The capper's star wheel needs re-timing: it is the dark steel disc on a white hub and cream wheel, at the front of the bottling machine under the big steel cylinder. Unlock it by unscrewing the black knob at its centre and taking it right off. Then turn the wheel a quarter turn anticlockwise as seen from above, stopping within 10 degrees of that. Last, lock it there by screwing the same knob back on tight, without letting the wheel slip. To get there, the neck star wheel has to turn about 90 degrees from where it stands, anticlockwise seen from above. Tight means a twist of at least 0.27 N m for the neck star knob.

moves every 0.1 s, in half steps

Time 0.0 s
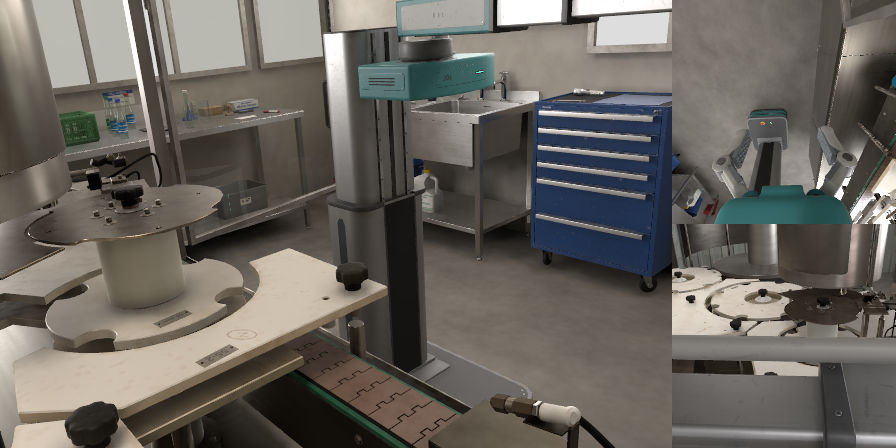C519 R645542450499600500423499436070e636493474

hold
R480500501492504496500
R448498503480510491500
R414492506468516485500
R392484509457520481500
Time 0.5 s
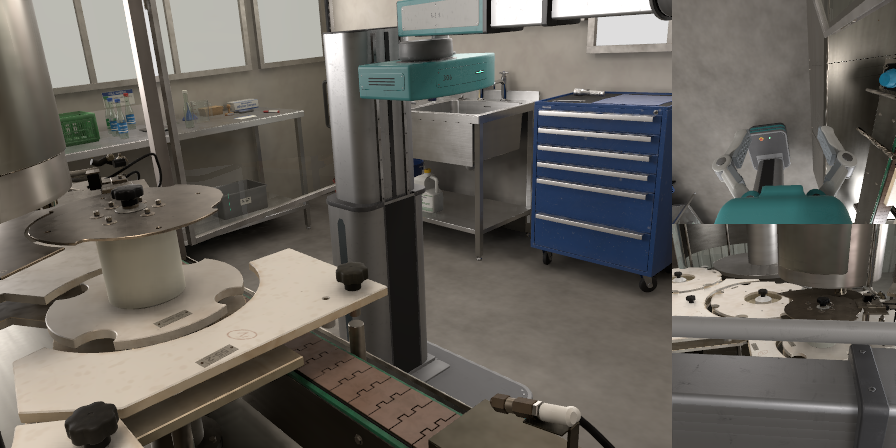C519 R635541451505599485418496442070e624493481

R380476507453522481500
R378470507454522483500
R378464507456522485500
R380462507458522485500
R380462507464522487500
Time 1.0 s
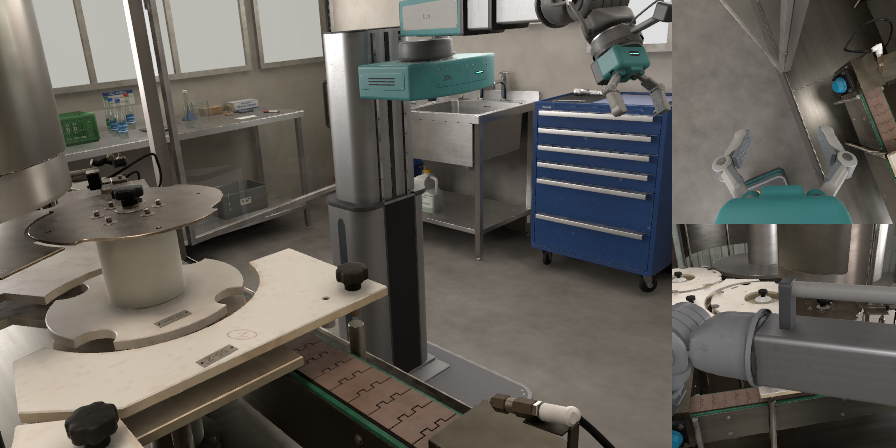C519 R598532453513580441407490466070e590493505

R378464507468522491500
R376470507474522493500
R376474509480522495500
R376480509484524494500
R374486509490524496500
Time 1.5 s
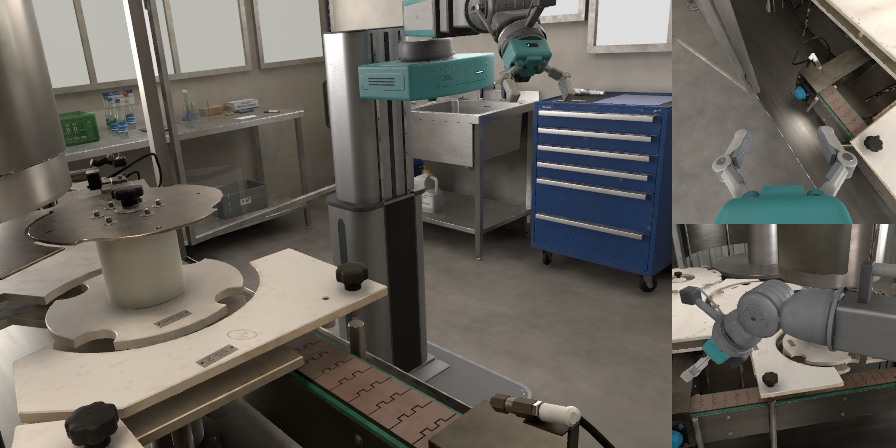C519 R567525456505566425401492486070e564493517

R374490507494522496500
R372494507496522496500
R374496509498522498500
R376498509498522498500
R374500509500524498500
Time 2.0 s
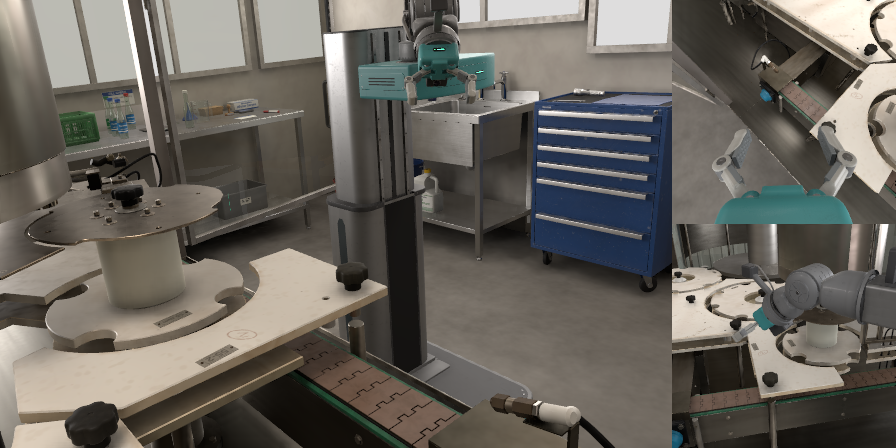C519 R529523459490563423401495509070e540493521

R372504509502522496500
R372506509504522496500
R376508509506522498500
R376514511510520496500
R376522511516520494500
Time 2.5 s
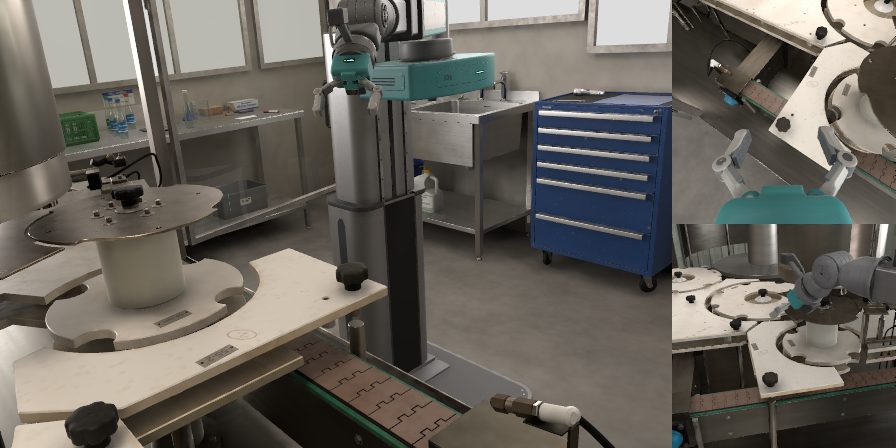C519 R494526463478568430404499528070e515493521

R376528509522520491500
R378532509526518489500
R380536511530518487500
R382538511536518485500
R382538511539516481500
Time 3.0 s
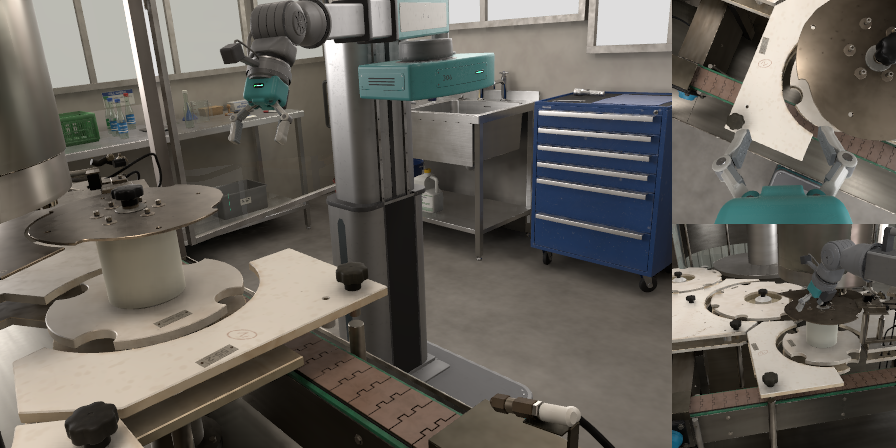C519 R460535466478587456410500544070e486493511

R382536511543516479500
R380530513545516477500
R378522513545516473500
R396514511539514475500
R420506508530510481500
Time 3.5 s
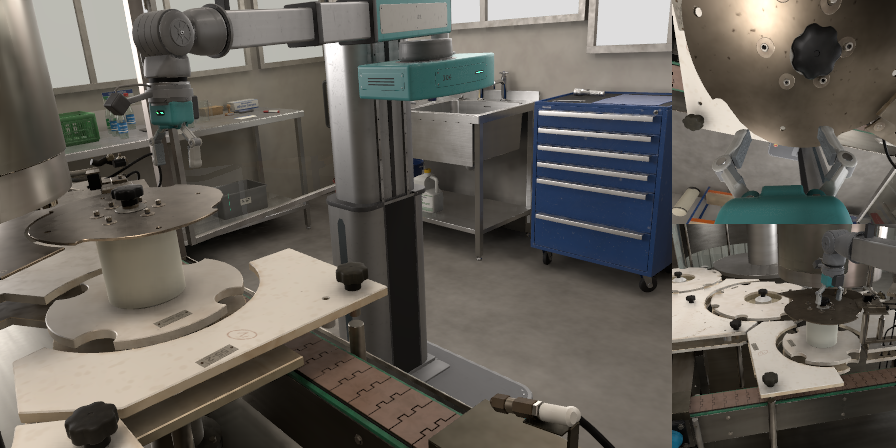C519 R431541469495600492417501556070e448493494

R454500505518506490500
R484500502508502496500
hold
hold
R498500498500504500492
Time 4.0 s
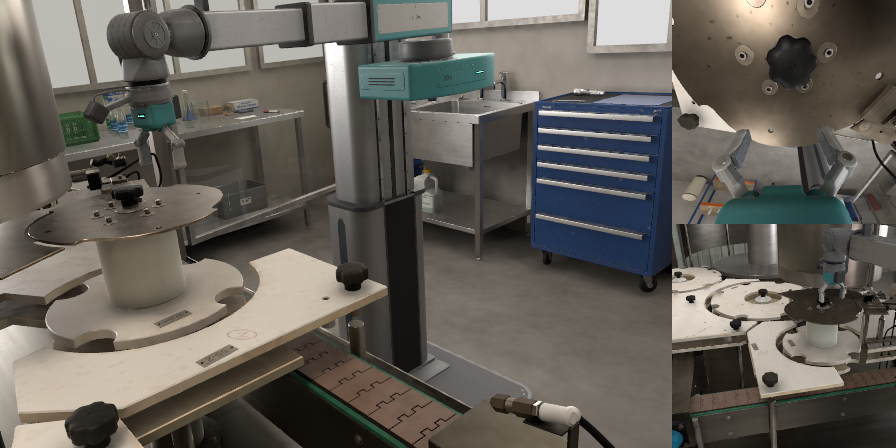C519 R425542470500600500419500558070e440493490

R492500492500526500500
R486500484500552500500
R479500479500574500500
R473500475502586500500
R473500475502592500500
